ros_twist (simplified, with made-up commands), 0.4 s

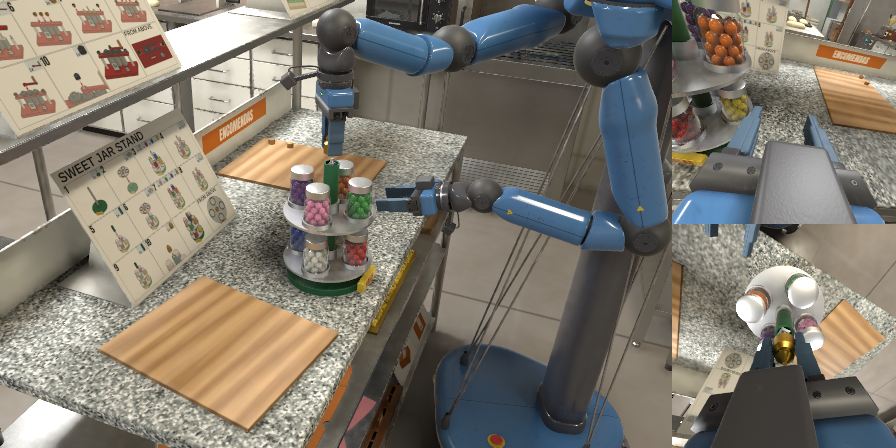R 568 248 1153, 0 0 -100, -39 92 0, 31. L 450 114 978, 93 -26 -26, -27 -96 0, 61. Base. Camera 459 1378 1623, 7 -87 -50, -99 -11 4

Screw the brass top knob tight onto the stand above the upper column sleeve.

right_twist: {linear: {x: 0.000, y: 0.001, z: -0.017}, angular: {x: 0.00, y: 0.00, z: 0.00}}
right_gripper: {position: 0.000}
left_twist: {linear: {x: 0.000, y: 0.000, z: 0.000}, angular: {x: 0.00, y: 0.00, z: 0.00}}
left_gripper: {position: 0.061}
cmd_vel: {linear: {x: 0.000, y: 0.000}, angular: {z: 0.000}}
